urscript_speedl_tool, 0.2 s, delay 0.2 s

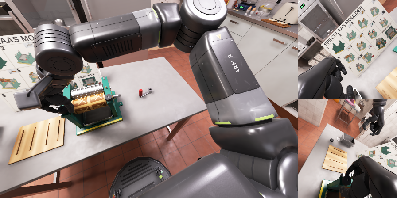R -271 307 169, 0 100 -1, -100 0 -7, 21, tips 15 22 124, 15 72 125, 6 44 74, -10 40 66, -21 39 59. L -561 251 158, 0 100 0, 22 0 -97, 20, tips 17 -23 108, 17 -72 111, 6 -44 74, -10 -40 66, -21 -40 59. Base. Camera 1264, 5 80 60, 100 -6 0

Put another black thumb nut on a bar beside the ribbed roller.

speedl(in_tool([0.000, 0.000, 0.000, 0.00, 0.00, 0.00]), a=5) # right
rq_move(200) # right
set_thumb([0.000, 0.000, 0.000]) # right
set_index([0.000, 0.000, 0.000]) # right
set_middle([0.000, 0.000, 0.000]) # right
set_ring([0.000, 0.000, 0.000]) # right
set_little([0.000, 0.000, 0.000]) # right
speedl(in_tool([0.000, 0.000, 0.000, 0.00, 0.00, 0.00]), a=5) # left
rq_move(68) # left
set_thumb([-0.013, 0.037, -0.005]) # left
set_index([0.002, -0.024, -0.009]) # left
set_middle([0.000, 0.000, 0.000]) # left
set_ring([0.000, 0.000, 0.000]) # left
set_little([0.000, 0.000, 0.000]) # left
set_base([0.000, 0.000, 0.00])
